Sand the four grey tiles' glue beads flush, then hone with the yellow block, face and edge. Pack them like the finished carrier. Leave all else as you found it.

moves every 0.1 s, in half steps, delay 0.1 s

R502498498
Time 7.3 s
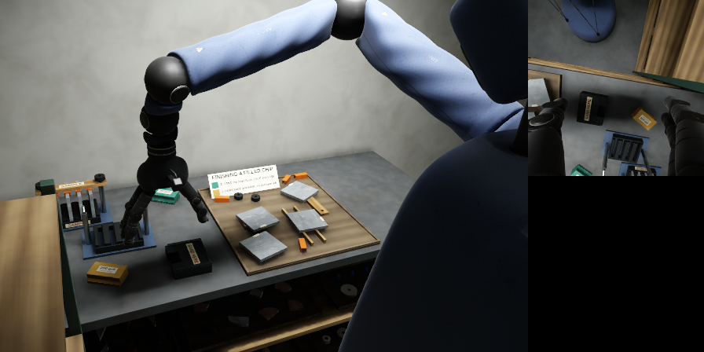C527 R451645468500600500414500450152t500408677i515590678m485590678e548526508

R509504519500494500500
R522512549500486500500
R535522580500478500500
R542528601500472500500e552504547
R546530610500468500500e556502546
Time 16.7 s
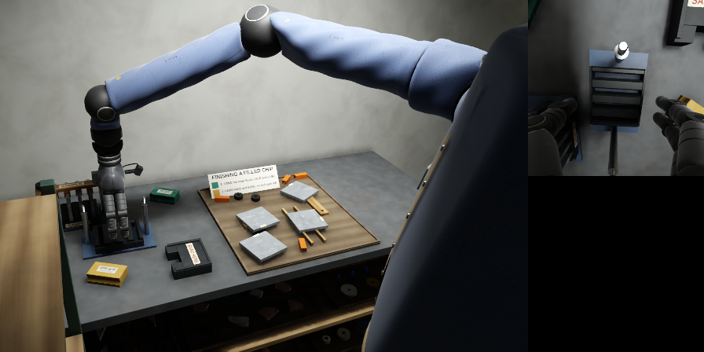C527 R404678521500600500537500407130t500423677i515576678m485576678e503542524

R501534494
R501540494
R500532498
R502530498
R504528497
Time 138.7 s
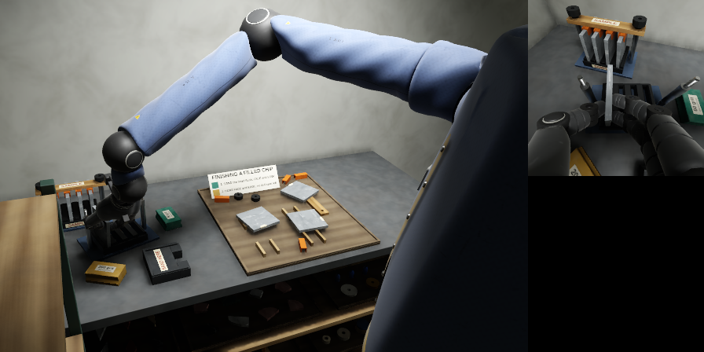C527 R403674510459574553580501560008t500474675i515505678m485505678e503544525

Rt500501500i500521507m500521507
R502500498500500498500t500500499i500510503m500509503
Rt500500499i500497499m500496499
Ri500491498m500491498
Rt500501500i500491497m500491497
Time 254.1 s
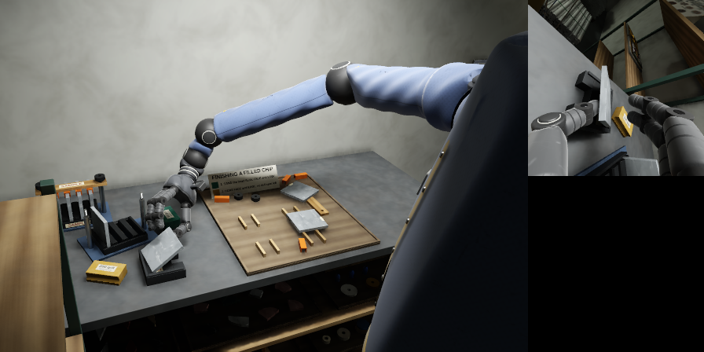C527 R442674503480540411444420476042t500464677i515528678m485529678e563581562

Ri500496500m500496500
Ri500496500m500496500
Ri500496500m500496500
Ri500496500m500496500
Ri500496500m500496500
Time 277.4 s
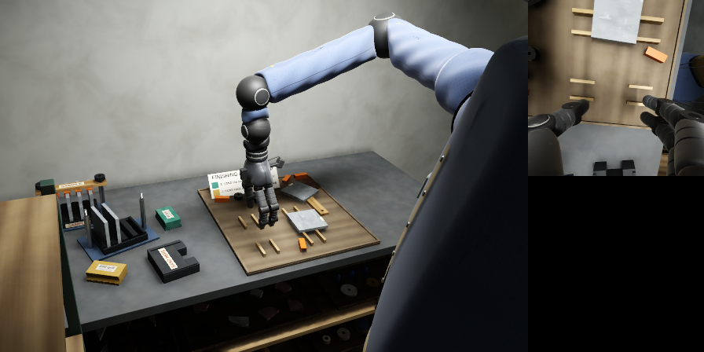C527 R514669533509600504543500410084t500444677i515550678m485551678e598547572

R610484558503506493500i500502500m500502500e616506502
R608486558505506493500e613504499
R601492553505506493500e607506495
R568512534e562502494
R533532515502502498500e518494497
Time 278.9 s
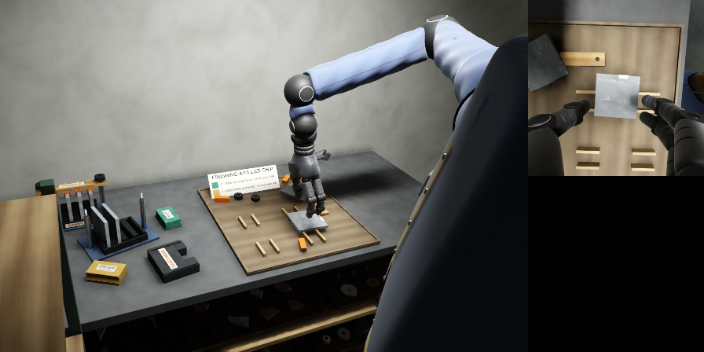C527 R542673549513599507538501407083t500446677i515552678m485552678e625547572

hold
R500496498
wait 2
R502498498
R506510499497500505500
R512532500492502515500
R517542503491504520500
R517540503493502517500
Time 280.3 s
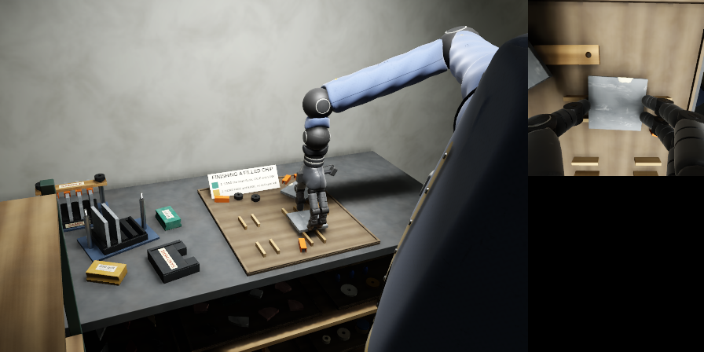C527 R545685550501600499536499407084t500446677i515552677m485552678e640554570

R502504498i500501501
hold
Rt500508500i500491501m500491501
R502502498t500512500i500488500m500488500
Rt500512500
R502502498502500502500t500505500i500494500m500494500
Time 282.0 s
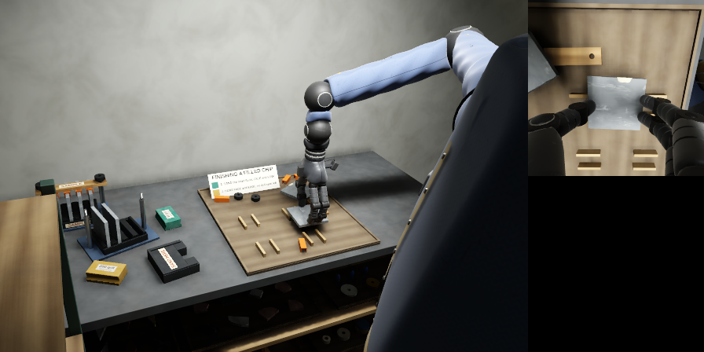C527 R544677550500600499536500407071t500455676i515548678m485549679e643553569

R473460482e472482504
R444474468500496498500
R416482456500492500500
R405488448502490500500
R403488448502492500500e382482510
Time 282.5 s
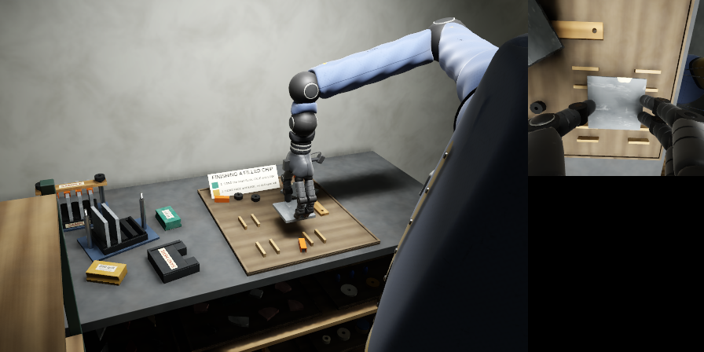C527 R525671540500600500542500409071t500455676i515548678m485549679e623548572

R403488446500492500500e381482504
R403488446500490500500e389488501
R405488446500492500500e390496495
R405490446500492502500e391492489
R405490446500492502500e397494486
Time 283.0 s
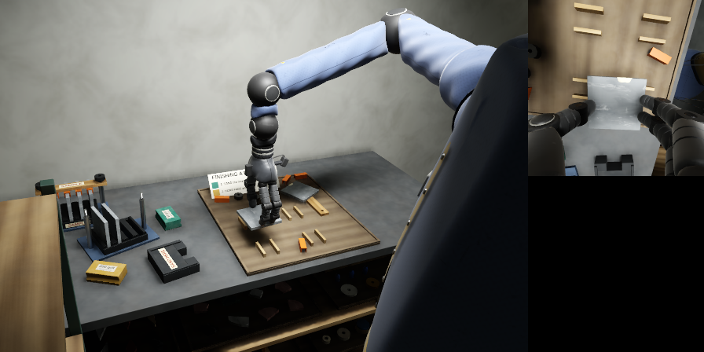C527 R501670527501600500548500412071t500455676i515548678m485549679e590544571

R407488448500492502500e400494481
R420490456500492500500e414498481
R438492465500494500500e432500482
R462492478500496502500e466500491
R482494487e483502495
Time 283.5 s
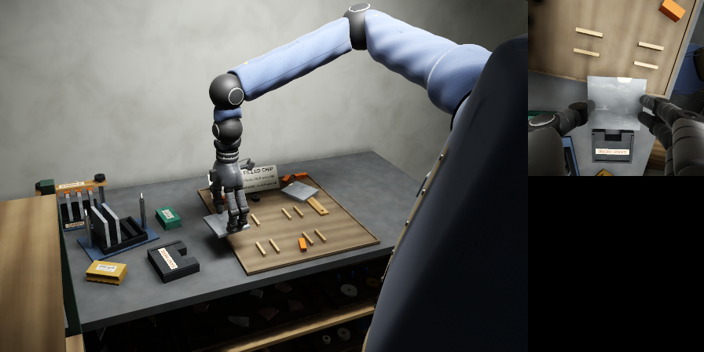C527 R481669517501600500553500415071t500455676i515548678m485549679e568542566

R495494495
R497494496
hold
hold
hold
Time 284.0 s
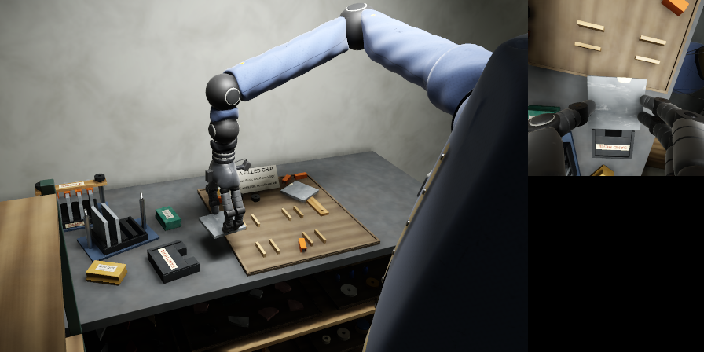C527 R480669516500600500554500416071t500455676i515548678m485549679e567542566

hold
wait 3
R504496497
hold
hold
hold
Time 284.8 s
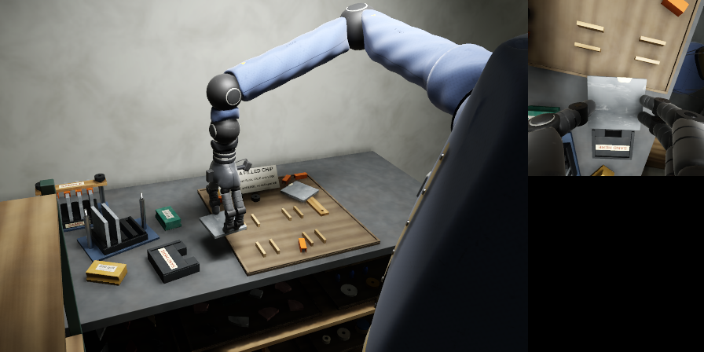C527 R481669516500600500554500416071t500455676i515548678m485549679e567542566

R475500482
R448508466
R432512454498498498500
R430514452e424512469
R430514452e424512467
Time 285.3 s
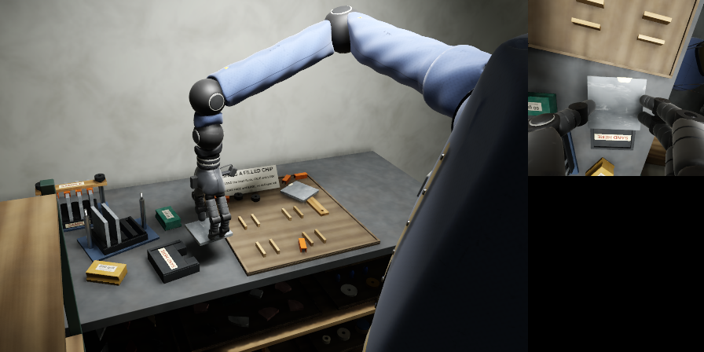C527 R467672508501600499554498416071t500455676i515548678m485549679e552545560

R430512452e423516463
R432514454e430518464
R441520457e440524469
R461520474e462520480
R484524488e482518491
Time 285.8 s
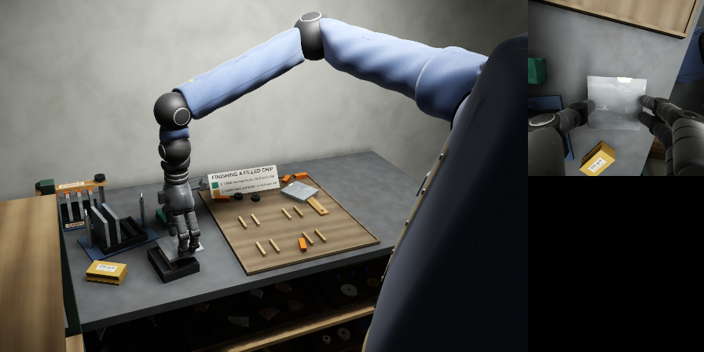C527 R450679498501600499554498416071t500455676i515548678m485549679e534549551

R499520496498500500500
R501506496
R500498498
hold
hold
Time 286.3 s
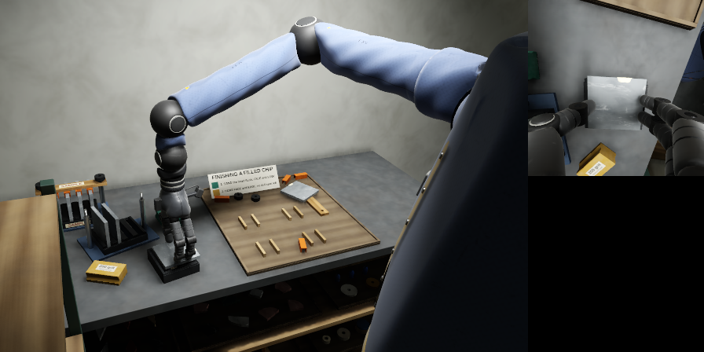C527 R450681497501600498554498416071t500455676i515548678m485549679e534551551

R501496496
hold
hold
R502496500
R504498501500500502500
R504504499
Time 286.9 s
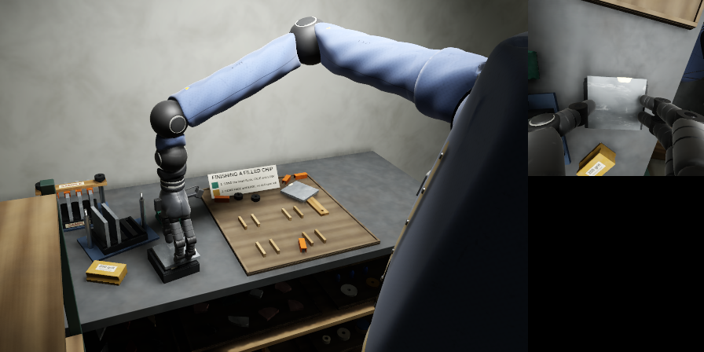C527 R450681497501600498554498416071t500455676i515548678m485549679e534551551

R502508498
R499506496
R497502494
hold
hold
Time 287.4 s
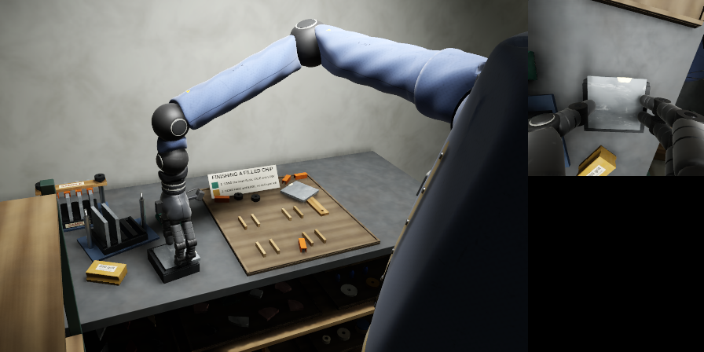C527 R450683497500600498554498416071t500455676i515548678m485549679e534552551

hold
R502500498t500526494i500478496m500478496
Rt500510498i500490498m500490498
Rt500492501i500504500m500504500
Rt500486501i500510500m500509500
Rt500484500i500512500m500512499
Rt500485499m500509499
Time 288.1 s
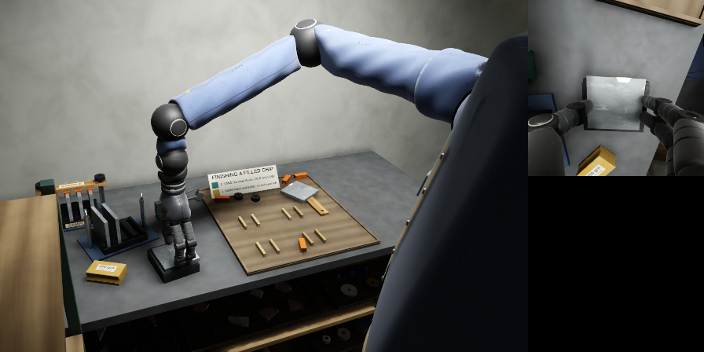C527 R450683497500600498554498416088t500445677i515556678m485555679e534552551

Rt500489499i500503499m500503499
Rt500497500
Rt500503500i500499500m500499500
hold
hold
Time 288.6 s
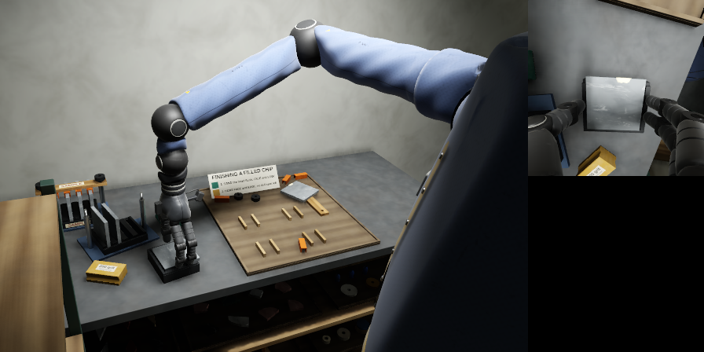C527 R450684497500600498554498416096t500439676i515559678m485558678e534553551

hold
R500486498
R500466498
R501448496
R501444496
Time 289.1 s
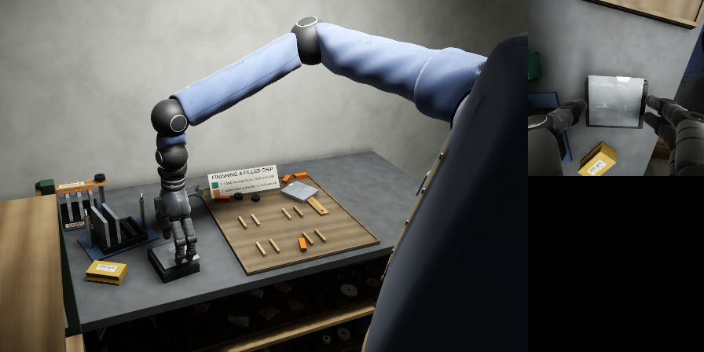C527 R450676497500600498554498416096t500440676i515558678m485558678e535549552

R501458496
R502480498
hold
hold
hold
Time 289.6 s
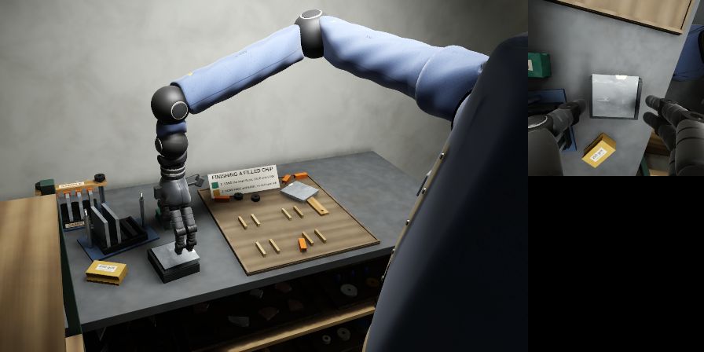C527 R450673497500600498554498416096t500440676i515558678m485558678e536547552

R497496533497500505500t500497500i500503500m500503500e529498518
R493494572494500513500
R492494606491502518500
R491494627487502522500
R488494633488502524500e604518546
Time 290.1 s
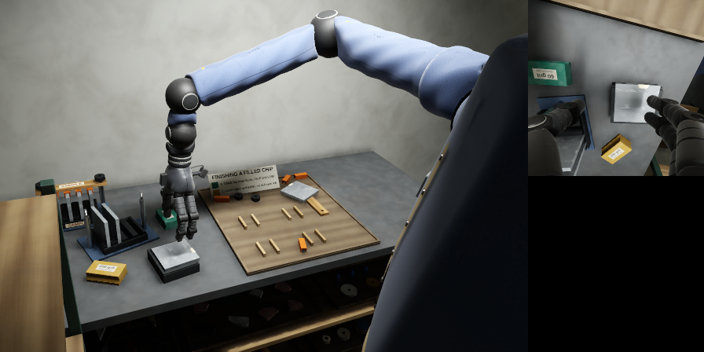C527 R448672518489599491554498416101t500437676i515561678m485561678e553548561

R487494636488502524500e595518538
R484496632488502524500e584528531
R485502624488502524500e570534523
R484516579493502517500
R485534533497500509500
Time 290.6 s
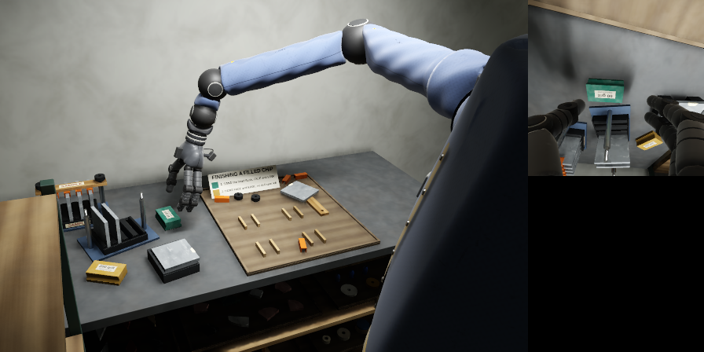C527 R443674550470593480553499415101t500437676i515561678m485561678e571554568

R486528502501500504500
R493514497
R500502498
hold
hold
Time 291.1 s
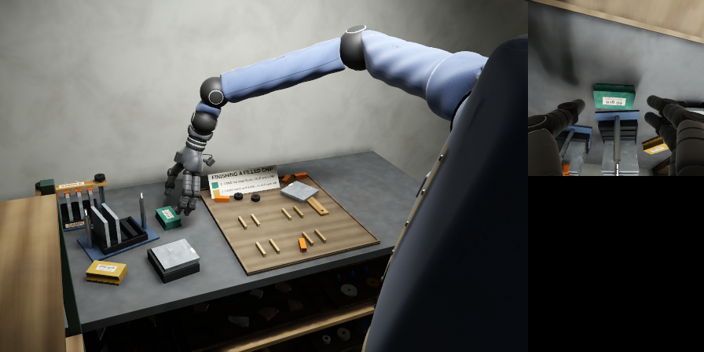C527 R441678551469593480553500415101t500437676i515561678m485561678e571557568

hold
hold
hold
hold
R499496496
hold
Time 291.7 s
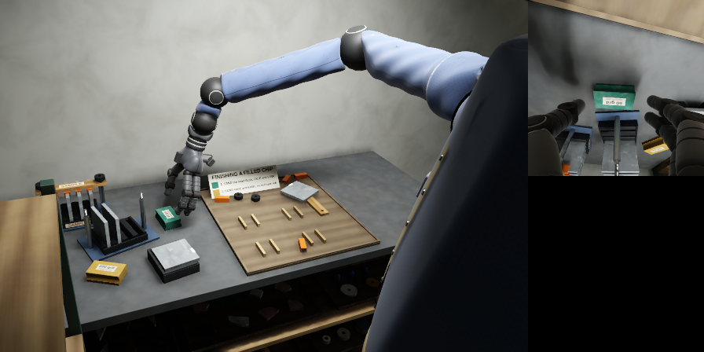C527 R441678551469593480553500415101t500437676i515561678m485561678e570557567

hold
hold
R493516495
R487534492
R484542490
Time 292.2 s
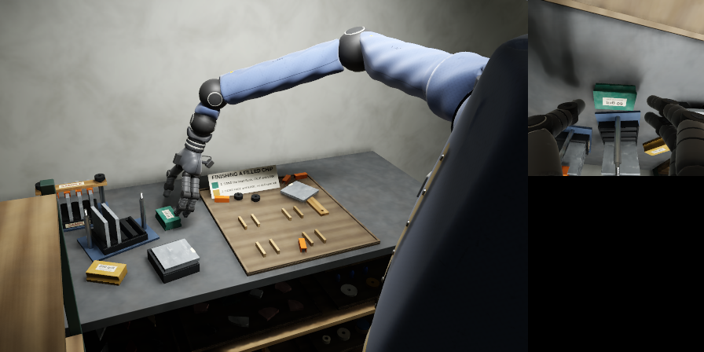C527 R439682551469593480553499415101t500437676i515561678m485561678e568559567

R485536492500502502500
R488532490
R491526493
R495514495
hold
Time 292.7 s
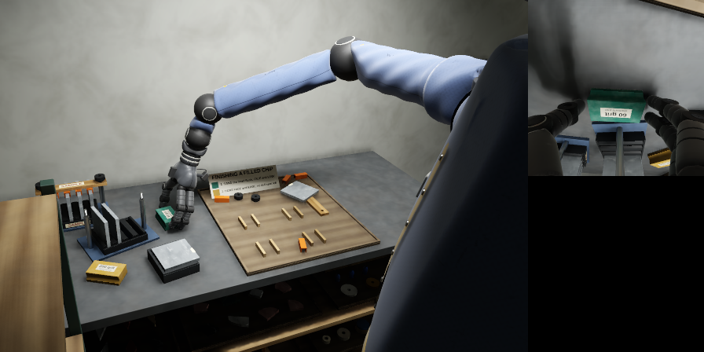C527 R436691549468593480552499415101t500437676i515561678m485561678e564564565

hold
hold
Rt500506500i500495500m500495500
Rt500507500m500494500
Ri500495500
Ri500494500m500494500
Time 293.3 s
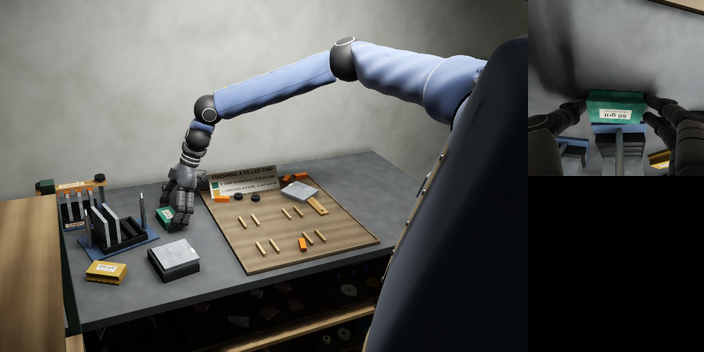C527 R436691549468593480552499415091t500443676i515558678m485556678e564564565

Ri500494500m500494500
hold
Rt500503500i500495500m500499500
Rt500500501i500495500
Ri500495500
Rt500502500i500499500m500499500
Rt500513499i500493500m500492500
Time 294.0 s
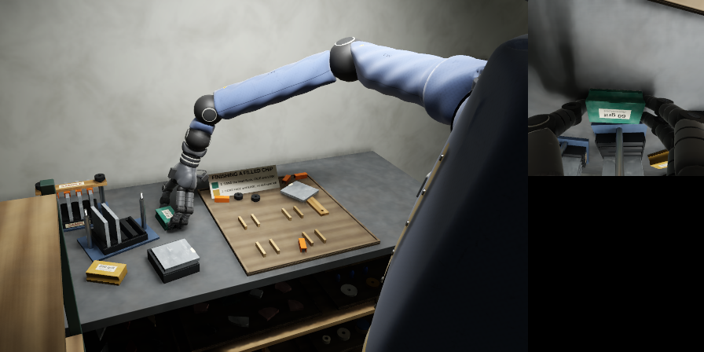C527 R436691549468593480552500415085t500444677i515551678m485552678e564564565

Rt500523497i500486499m500484499
Rt500528496i500479498m500478498
hold
Rt500527496i500476497m500476497
Rt500527495i500476496m500476496
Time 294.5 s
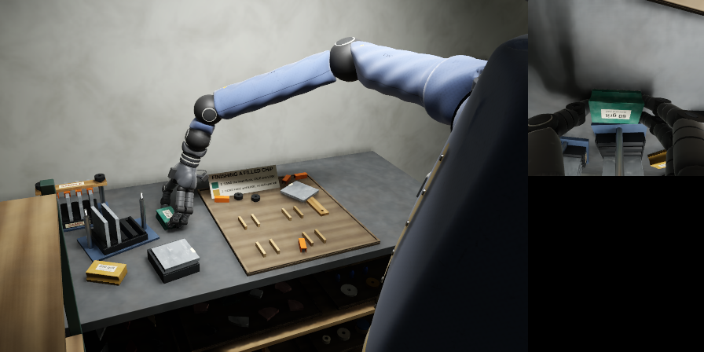C527 R436691549468593480552499415071t500453676i515546678m485546678e564564565

Ri500477496m500477496
R500494498
R501474496e498486500
R504452487
R520446458
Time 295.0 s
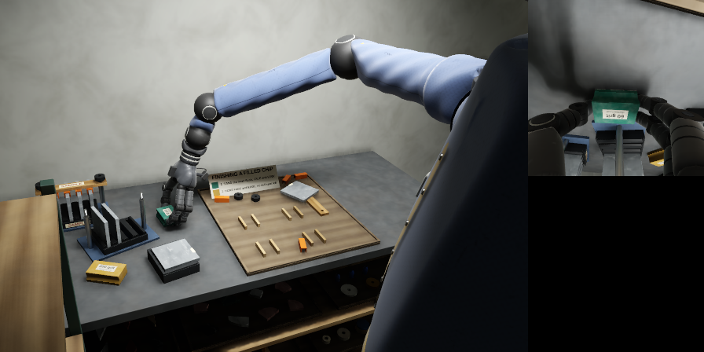C527 R436686548468593480552500415063t500456676i515541677m485541678e565561566

R535452428
R546462408500498500500
R549466399e526488510
R548466395500498498500e521486505
R548466393e519490505
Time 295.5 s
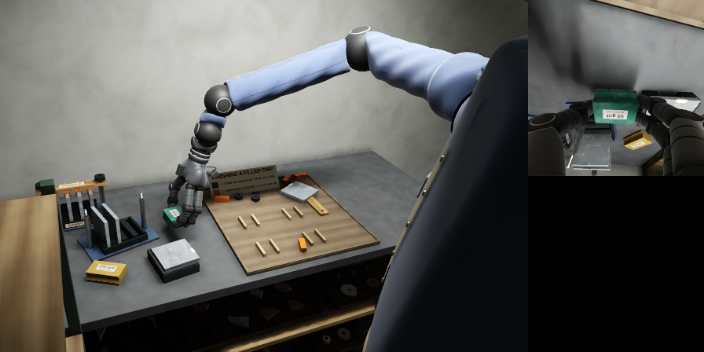C527 R448676525468593481553501415062t500456676i515540677m485541677e574557568

R548468395e515494504
R551474399498496498500
R536468419
R529482441e500494502
R515488465
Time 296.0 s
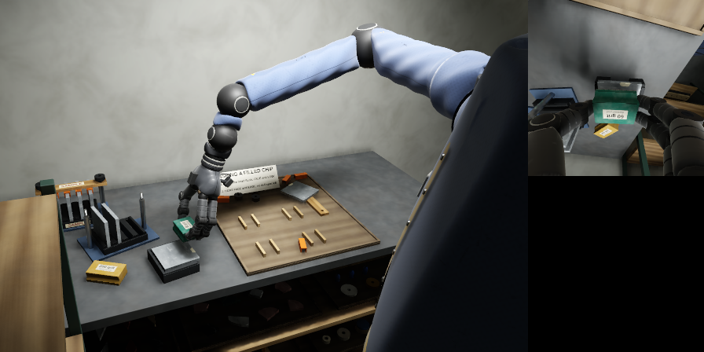C527 R460669502468593480554500416062t500456676i515540677m485541677e577555569

R507494481
hold
hold
R502496498
hold
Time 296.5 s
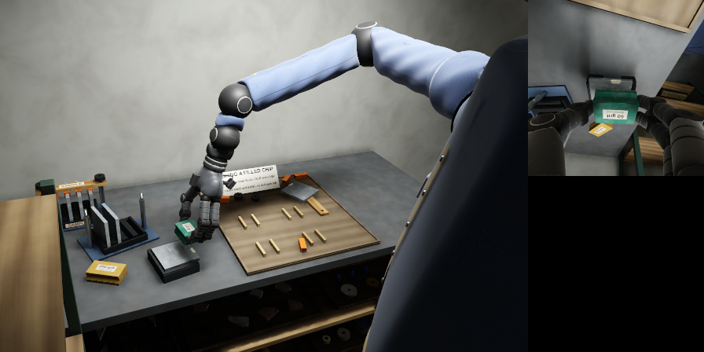C527 R461669500469593479554500416062t500456676i515540677m485541677e577554569

Rt500522495i500484497m500484497
hold
R501502496
R504522497
R506542499498502502500
R506548501
R506542501498502502500
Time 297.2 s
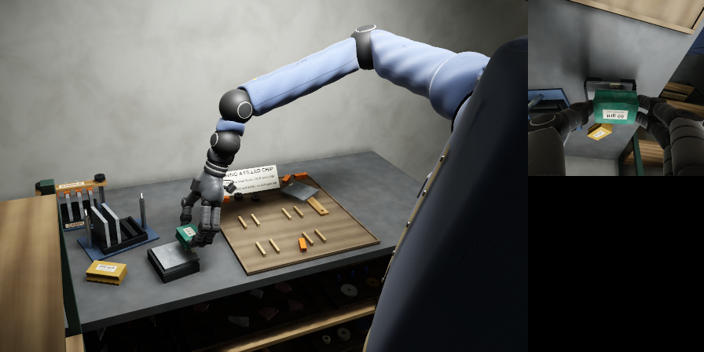C527 R461677500468592479554499416062t500457676i515541677m485541677e577559569

R504532499
R502524498e498512498
hold
R502502498
hold
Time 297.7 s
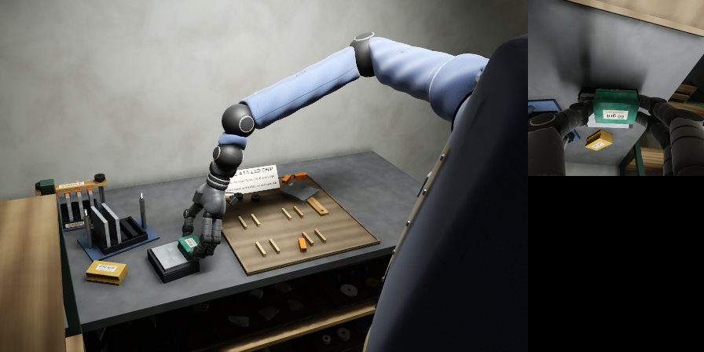C527 R462682500467592478553499415061t500457676i515541677m485541677e577561569

hold
R511504480
R518506471
R497506505
R476504538
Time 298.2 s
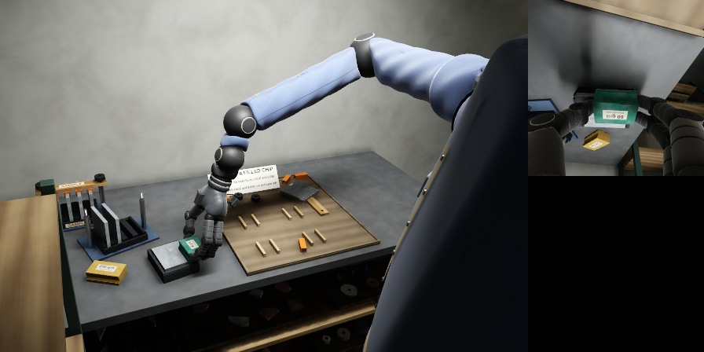C527 R463682498467592478553499415061t500456676i515540677m485541677e578562569

R493504509
R521506464e504504501
R508504487e500500500
R482504529e496502499
R495504507e500504500
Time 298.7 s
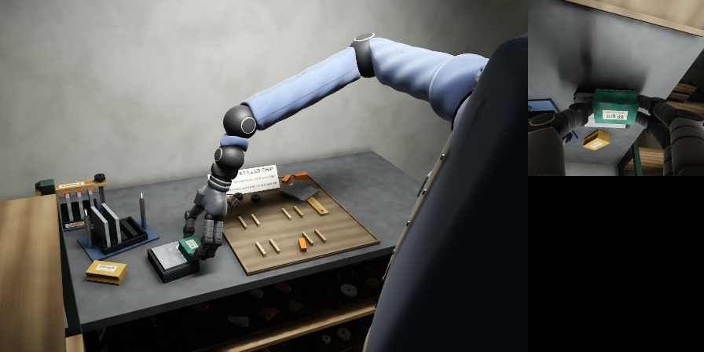C527 R461682502467592478553499415061t500457676i515541677m485541677e577562569

R523504464
R508504487
R482504529
R495504507
R521504464
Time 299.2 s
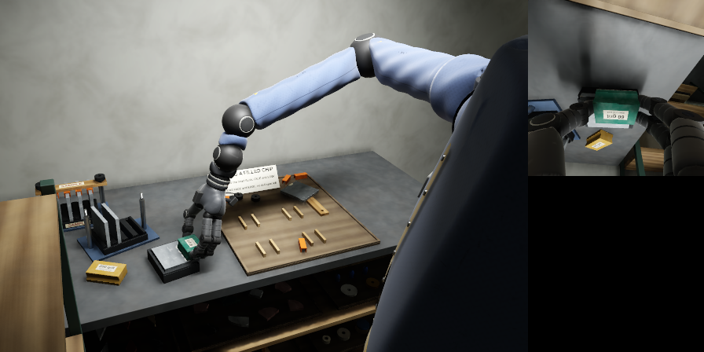C527 R461682502467592478553499415061t500457676i515541677m485541677e577562569

R508504487e500500500
R482504529
R495504507
R523504464
R508504489
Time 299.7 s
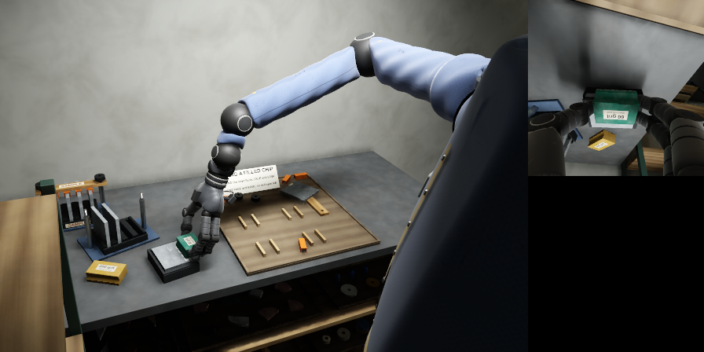C527 R462682500467592478553499415061t500457676i515540677m485541677e578562569

R480504529
R495504505e496500499
R523504464
R508504487
R482504529
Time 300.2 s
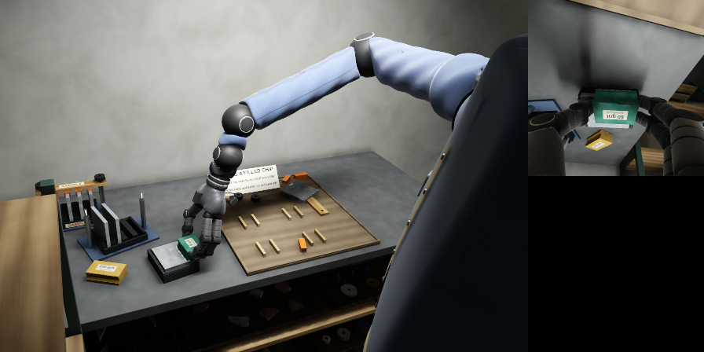C527 R463682499467592478553499415061t500457676i515541677m485541677e577562569

R495504507
R521504464
R508504487e500502500
R482504529e494496499
R495504507
